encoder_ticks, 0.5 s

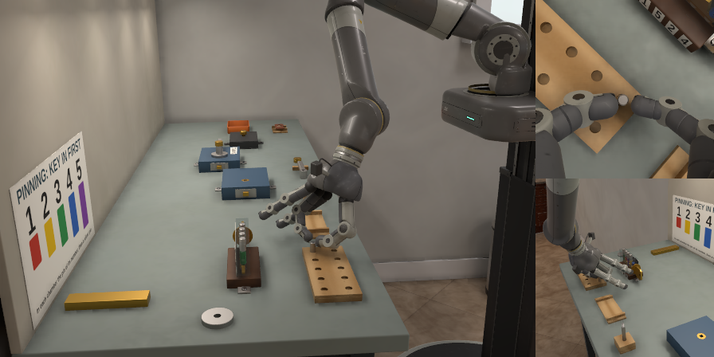R joints 23 60 49 126 57 -41 14, 560 224 35, 45 25 -86, 58 -81 7, 12, tips 0 -19 158, 30 125 157, 0 17 160, -30 121 160. Torso joints 865. Base. Camera 791 1256 504, -13 -95 -30, -99 14 -3
2309,2727,2610,3485,2692,1580,2203,12,0,-19,158,30,125,157,0,17,160,-30,121,160,865,0,0,2048

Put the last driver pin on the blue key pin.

2309,2726,2610,3485,2692,1580,2203,0,0,-15,157,30,123,159,0,10,159,-30,125,157,865,0,0,2048
